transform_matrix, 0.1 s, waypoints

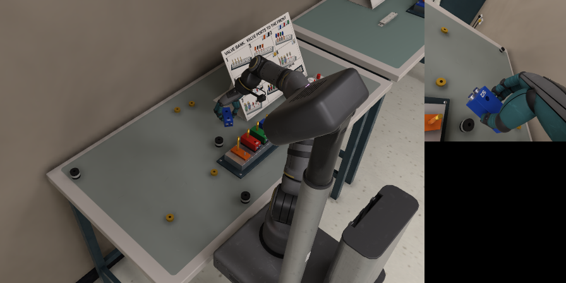R 470 -186 181, 1 -1 -100, 60 80 0, 24, tips 12 22 104, 21 59 105, 5 59 105. Base. Camera -266 627 1173, 49 -50 -71, -71 -71 0
matrix: -0.800 0.599 0.011 0.470 0.599 0.800 -0.015 -0.186 -0.018 -0.005 -1.000 0.181; gripper: 0.024; thumb: 0.012 0.022 0.104; index: 0.021 0.059 0.105; middle: 0.005 0.059 0.105
base: 0.000 0.000 0.000

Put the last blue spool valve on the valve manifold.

matrix: -0.999 0.043 0.003 0.405 0.043 0.999 0.003 -0.190 -0.003 0.003 -1.000 0.160; gripper: 0.010; thumb: 0.016 0.052 0.091; index: 0.018 0.041 0.099; middle: 0.005 0.043 0.098
